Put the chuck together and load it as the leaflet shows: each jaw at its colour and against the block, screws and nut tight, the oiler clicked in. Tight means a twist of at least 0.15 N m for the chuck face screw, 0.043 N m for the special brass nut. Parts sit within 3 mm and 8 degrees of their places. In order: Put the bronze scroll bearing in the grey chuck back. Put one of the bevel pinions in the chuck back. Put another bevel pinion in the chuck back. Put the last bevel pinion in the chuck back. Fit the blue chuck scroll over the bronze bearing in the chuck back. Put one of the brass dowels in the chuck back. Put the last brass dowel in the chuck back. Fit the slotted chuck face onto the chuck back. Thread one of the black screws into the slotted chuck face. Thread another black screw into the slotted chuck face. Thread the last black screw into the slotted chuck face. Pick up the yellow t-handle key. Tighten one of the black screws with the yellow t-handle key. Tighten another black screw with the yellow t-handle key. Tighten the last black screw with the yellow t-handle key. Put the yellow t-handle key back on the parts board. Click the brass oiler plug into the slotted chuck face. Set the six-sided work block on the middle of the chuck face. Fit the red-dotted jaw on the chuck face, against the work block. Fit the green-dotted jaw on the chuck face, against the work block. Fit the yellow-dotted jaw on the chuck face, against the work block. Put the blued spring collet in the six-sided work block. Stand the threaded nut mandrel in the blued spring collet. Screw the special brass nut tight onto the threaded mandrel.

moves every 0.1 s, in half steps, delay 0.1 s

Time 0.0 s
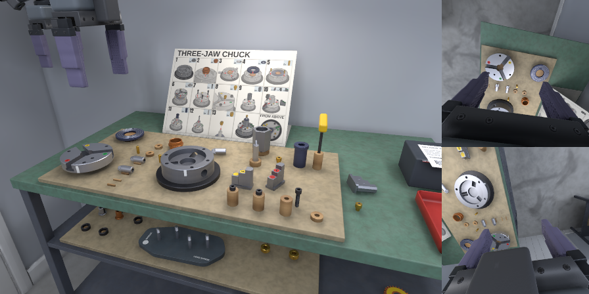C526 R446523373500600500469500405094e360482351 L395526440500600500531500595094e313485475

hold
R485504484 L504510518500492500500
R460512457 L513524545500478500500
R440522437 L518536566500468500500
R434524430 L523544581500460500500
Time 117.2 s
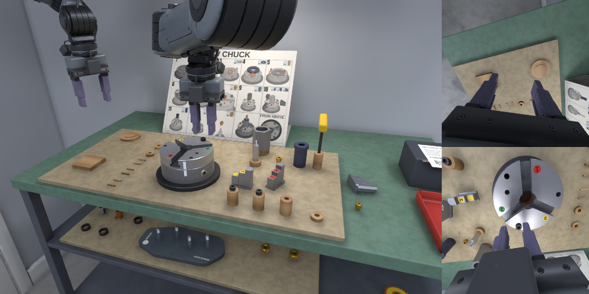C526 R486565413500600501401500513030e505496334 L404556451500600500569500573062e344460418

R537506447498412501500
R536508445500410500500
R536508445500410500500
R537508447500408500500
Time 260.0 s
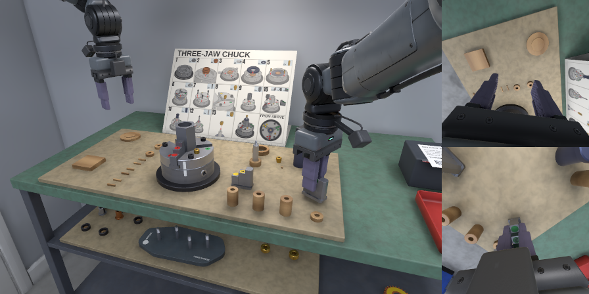C526 R543580380500600500579500561016e542490298 L423556445500600500569500573062e363460411

R456448532500564500500
R441450544500584500500
R436458548500594500500
R431472552500596500500
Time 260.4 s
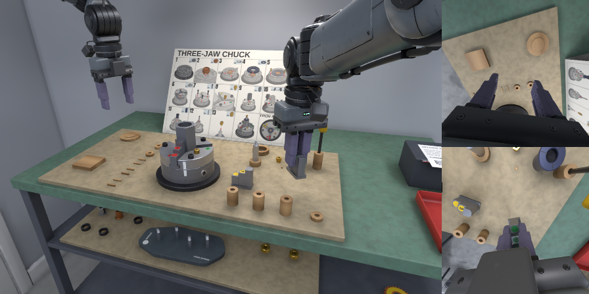C526 R531570389500600500600500506016e536492301 L423556445500600500569500573062e363460411

R427484553500596500500
R426492554500596500500
R424500554500596500500
R424506556500596500500
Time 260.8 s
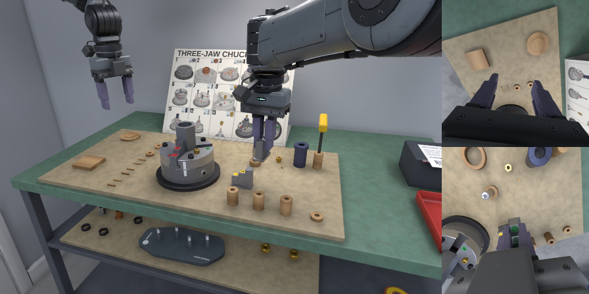C526 R515569400500600500578500437016e534495316 L423556445500600500569500573062e363460411

R426508556500596500500
R436508546500584500500
R449508535500564500500
R473504520500536500500
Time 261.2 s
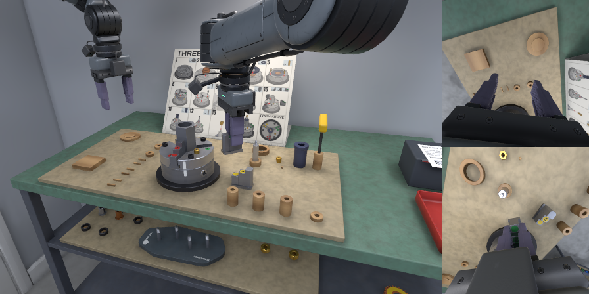C526 R501571411500600500525500403016e522495331 L423556445500600500569500573062e363460411

hold
hold
hold
R494500500500500500500
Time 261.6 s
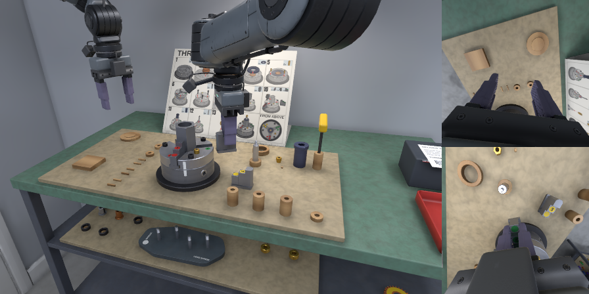C526 R500571412500600500520500402016e520495332 L423556445500600500569500573062e363460411

R489500500
R489498500
R492498501
R494498500
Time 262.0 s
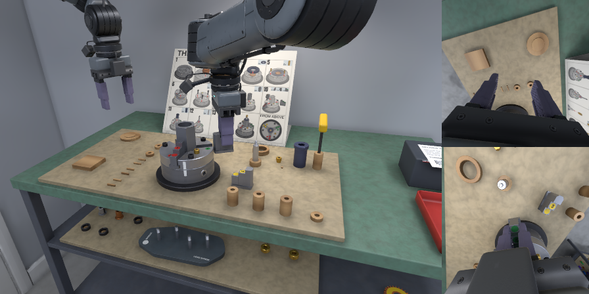C526 R498571411500600500520500402016e520495332 L423556445500600500569500573062e363460411

R493498498
hold
hold
hold
R484498497
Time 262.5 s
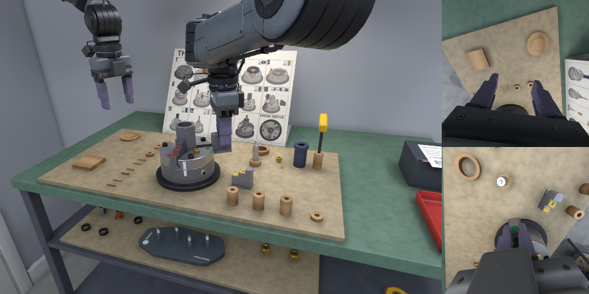C526 R497571411500600500520500402016e519495332 L423556445500600500569500573062e363460411

R468498494
R461500492
R466498495
R473498495e496500501
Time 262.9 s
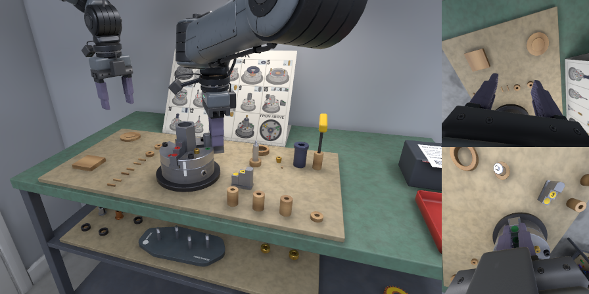C526 R491571410500600500520500402016e517494333 L423556445500600500569500573062e363460411

R482498496e502502499
R490498497e504500499
Re501500497
hold
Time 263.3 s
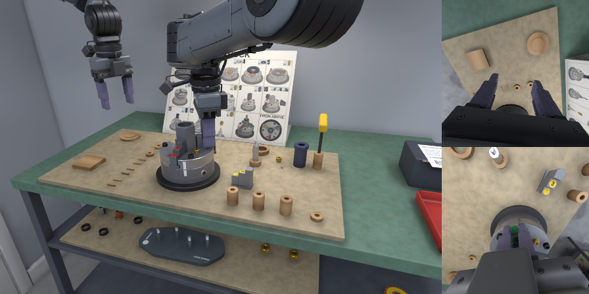C526 R487571409500600500520500402016e517494333 L424556445500600500569500573062e363460411

hold
R498500501500500500510
R498500501500500500508
hold
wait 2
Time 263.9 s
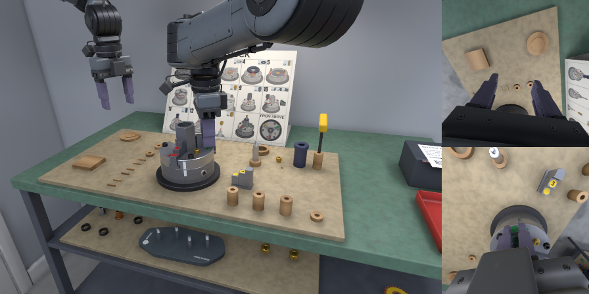C526 R487571409500600500520500402026e517494333 L423556445500600500569500573062e363460411

hold
hold
hold
R500478500 L524494485500496500472
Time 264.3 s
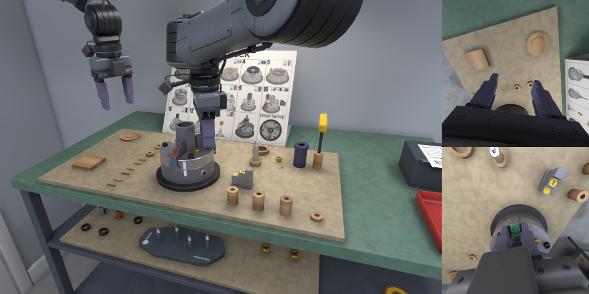C526 R487571409500600500520500402024e517494333 L423556445500600500569500573062e363460411

R502456499 L550488468500494500500
R508448499 L571486456500492500500
R514450497 L581488448500488500500e543532514
R542460487 L586490442500486500500e551522531
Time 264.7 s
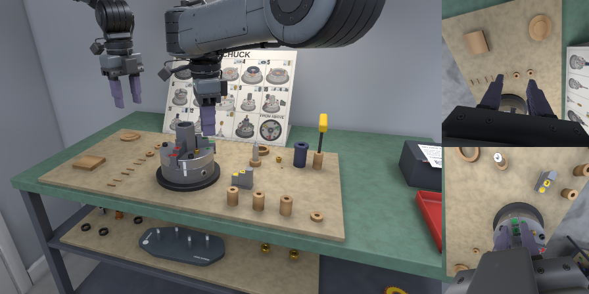C526 R488560409500600500520500402024e526496336 L437554436500600500564500577034e370465413

R575472478 L586494442500488500500e560514543
R596478472 L588496442500488500500e569510546
R605480472 L586498442498488501500e578508547
R609484472 L586498442498488501500e587506548
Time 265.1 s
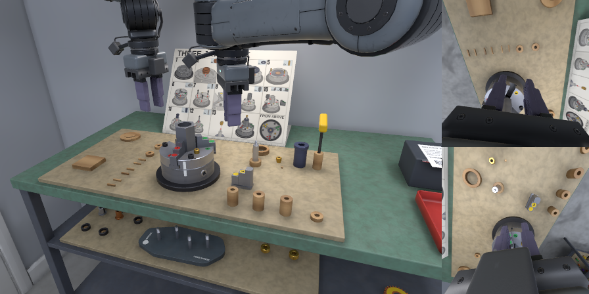C526 R508555404500600500520500402024e542496329 L457553423500600500556500583034e385468422

R610486474 L586496442500486500500e595504547
R611488478 L586496442500486500500e602498543
R610490480 L586498442498488501500e611494537
R610492480 L584504443498488501500e616490529
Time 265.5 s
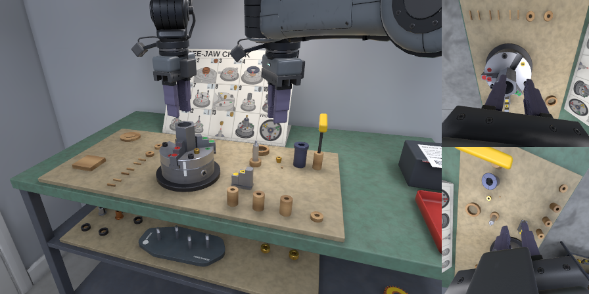C526 R532552398500600500520500402024e547495317 L476552410500600500548500588034e407468432

R612494480 L584512443500488500500e617488520
R610500482 L580530451500488500500e612490505
R610508482 L574550457500488500500e593508482
R608516481 L566564466500490500500e570526463
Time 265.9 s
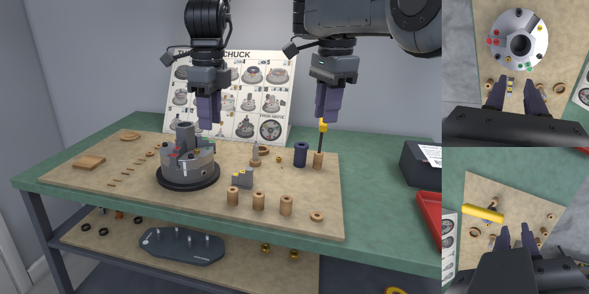C526 R554551395500600500520500402024e544494312 L491557400500600501540500592034e427466434

R605522480 L561572468497492499500e558532454
R592522485 L552564473499492498500
R574518489 L540550482500494500500
R540510494 L522530490500496500500
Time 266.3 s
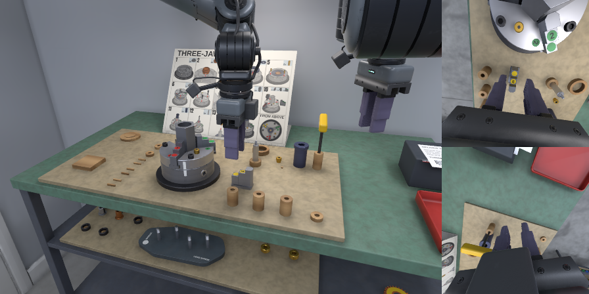C526 R576556391500600500520500402024e535495316 L504572393500600500534500594034e441472425

R513502500
hold
hold
R500500500
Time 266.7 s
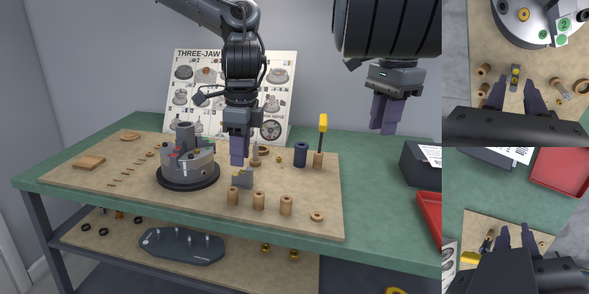C526 R579556390500600500520500402024e534496319 L506574393500600500533500594034e444473422

hold
L498500501
hold
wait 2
L498516501
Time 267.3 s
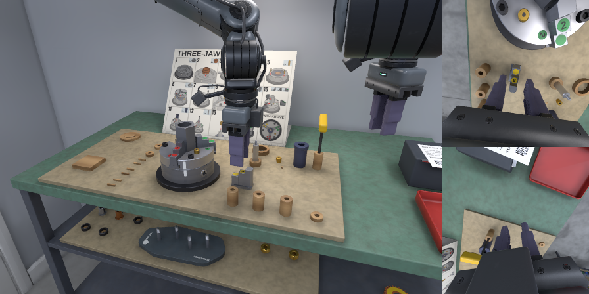C526 R579556390500600500520500402024e534496319 L506574393500600500533500594034e444473422

L496532499
L497538499
L499536498
L500530500
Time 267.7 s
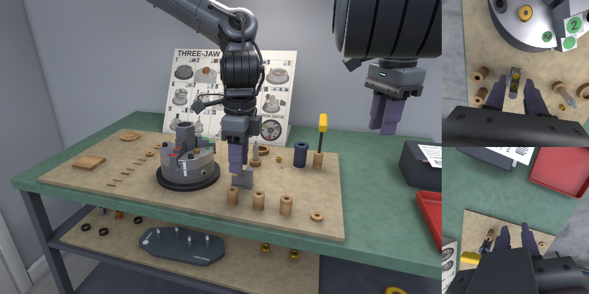C526 R579556390500600500520500402024e534496319 L505580393499600500533500594034e444475420

L500522500
hold
hold
hold
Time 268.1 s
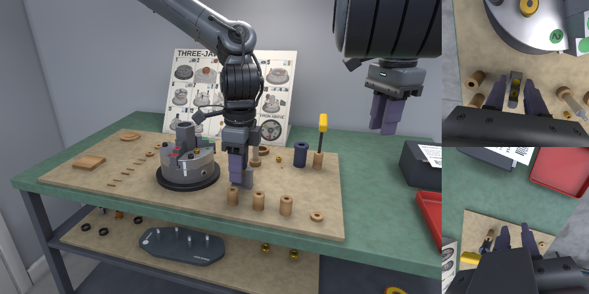C526 R579556390500600500520500402024e534496319 L505584393500600500533500594034e445476418

hold
L500502500499500498466
hold
L498500501
hold
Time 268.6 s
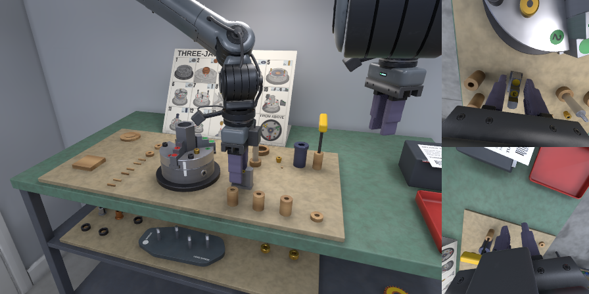C526 R579556390500600500520500402024e534496319 L505585393500600500533500594034e444476418

hold
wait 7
L502500499
hold
hold
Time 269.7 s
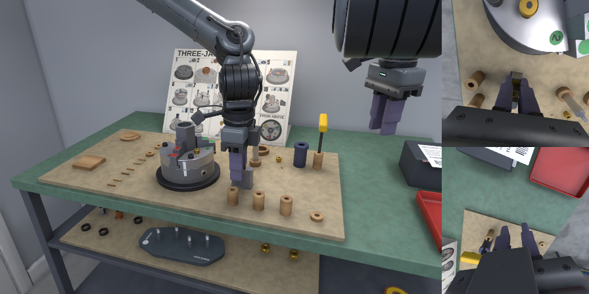C526 R579556390500600500520500402024e534496319 L505585393500600500533500594016e444476418

L500480500
L499460503500502500500
L490444514500506500500e486478532
L480434522500508500500
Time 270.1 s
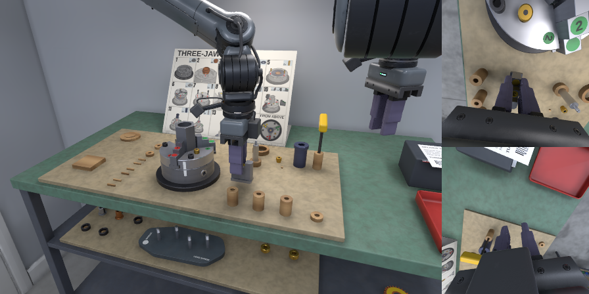C526 R579556390500600500520500402024e534496319 L504577394500600500535500594016e442474422

L469422532500510500500
L462416537501514502500
L461414541501516502500
L461416541500516500500e469442556
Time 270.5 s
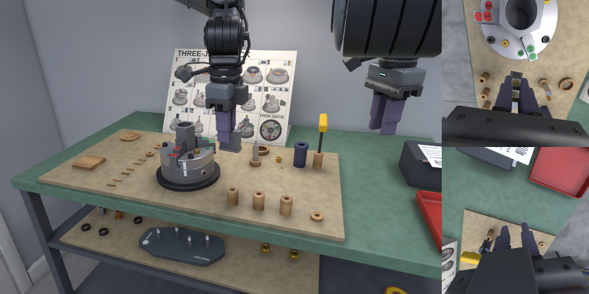C526 R579556390500600500520500402024e534496319 L496559401500600500544500590016e433466433

L453424546500516500500e473416567
L441438550498516501500e460414561
L427464553498516501500e432438543
L416486555500516500500
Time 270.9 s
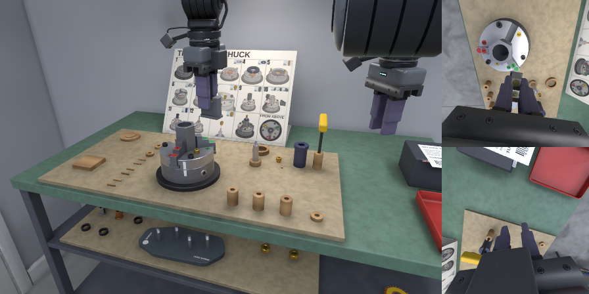C526 R579556390500600500520500402024e534496319 L486546411501600500554500584016e427453443

L413498554500514500500
L415506553500514500500
L420526549500516500500
L427548540500518500500
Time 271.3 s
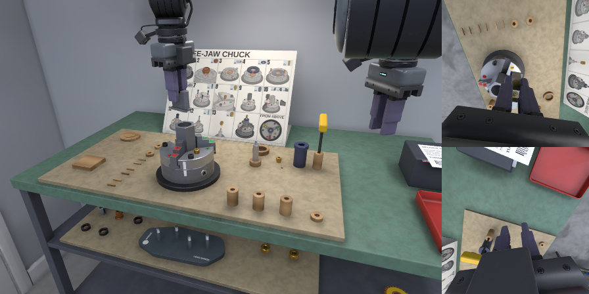C526 R579556390500600500520500402024e534496319 L465549424500600500564500577016e402445446

L450572522500518500500
L472586506500516500500
L489582498500514500500
L493564498502510499500
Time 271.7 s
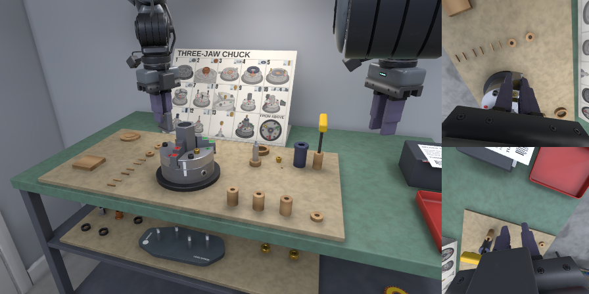C526 R579556390500600500520500402024e534496319 L457564426500600499572501569016e398449443

L496534499
L497510499500502500500
hold
hold
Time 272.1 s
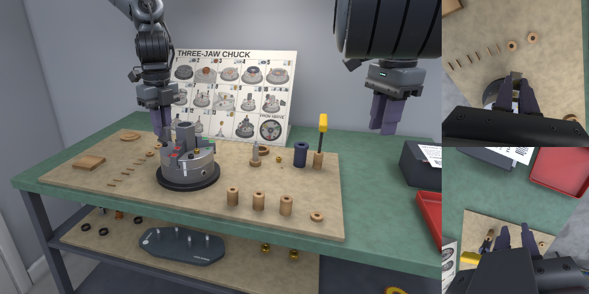C526 R579556390500600500520500402024e534496319 L457571426500600500575500566016e399454441

L505498496
L506498494
L506498494
L505498496
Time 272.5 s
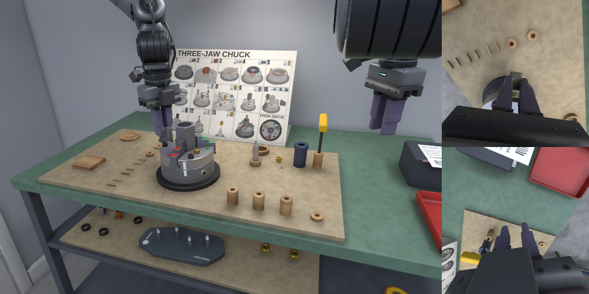C526 R579556390500600500520500402024e534496319 L458571425500600500575500566016e400454441

L505498496
L505498496
hold
hold
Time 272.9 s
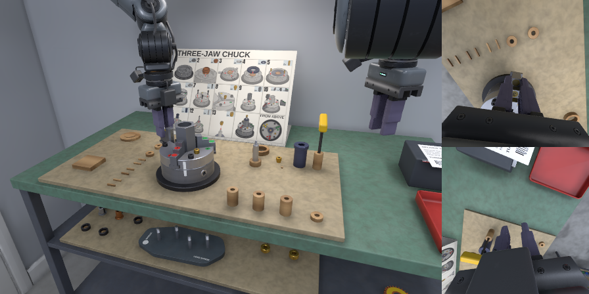C526 R579556390500600500520500402024e534496319 L458571424500600500575500566016e401454441

hold
L511498488
L521498476
L527498469
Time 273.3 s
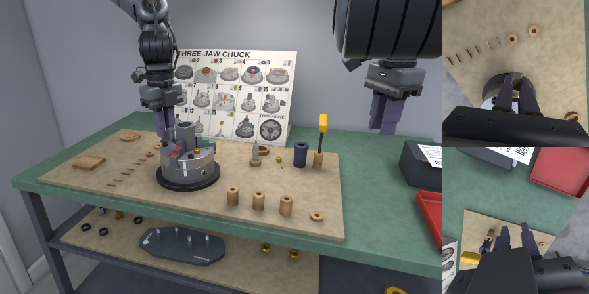C526 R579556390500600500520500402024e534496319 L461571422500600500575500566016e403456440

L524498472
L518498479
L514496485
hold
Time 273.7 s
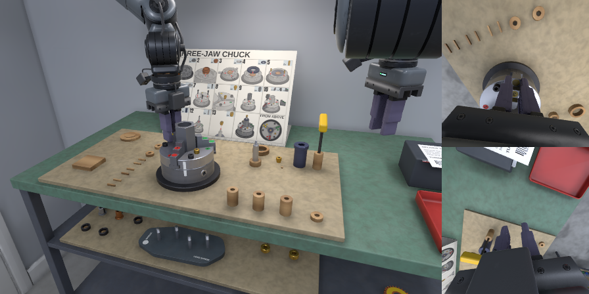C526 R579556390500600500520500402024e534496319 L465571417500600500575500566016e407458439

hold
L502496499
hold
L502498499500500500510
L502498499500500500508
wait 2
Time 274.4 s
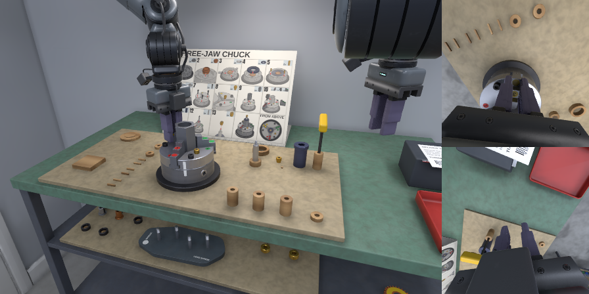C526 R579556390500600500520500402024e534496319 L465571417500600500575500566016e407458439

hold
L500500500
hold
hold
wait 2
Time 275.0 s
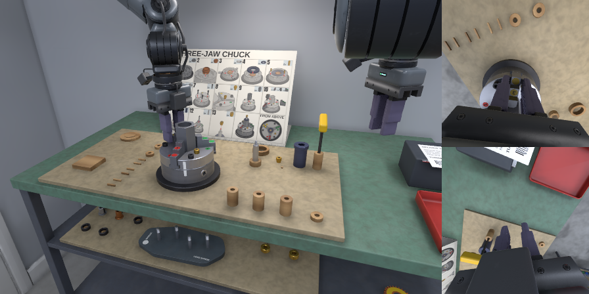C526 R579556390500600500520500402024e534496319 L465571417500600500575500566024e407458439

L498500501
hold
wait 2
R477494514500506500530 L501480502
R454486531500512500500 L501460502
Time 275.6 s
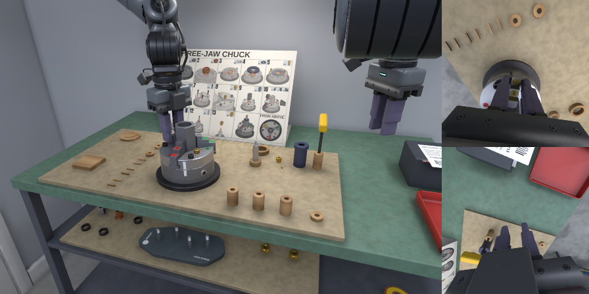C526 R579556390500600500519500402024e535496318 L465570417500600500575500566024e406457440

R434482549500516500500 L497452503e490474514
R424480556501520502500 L489456504e486472514
R419482560501522502500 L471466519500498500500
R417486561500524500500 L449480535500496500500
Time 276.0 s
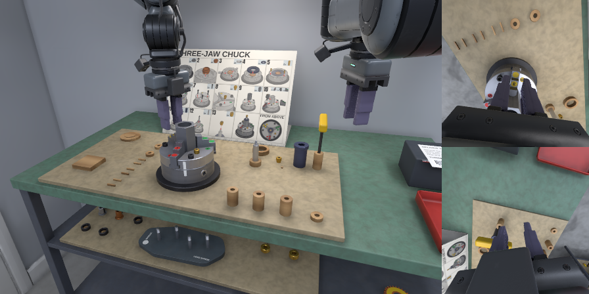C526 R566553400500600500508500400040e542496320 L464561417500600500575500566024e404453442

R418490561500526500500 L430490548500496500500
R424500561501528502500 L419494554498494501500
R446534546501530502500 L416494555498494501500
R471566525501532502500 L416494555500494500500e429460485
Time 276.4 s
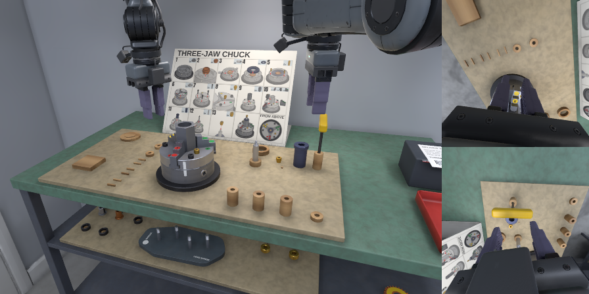C526 R547552414500600500486500401054e542496334 L448558429500600500572500569024e385444440

R491574503500526500500 L415494553e434460481
R506564492500516500500 L417494554500496500500e439466477
R509538490 L426496549500494500500e450470479
L441498542
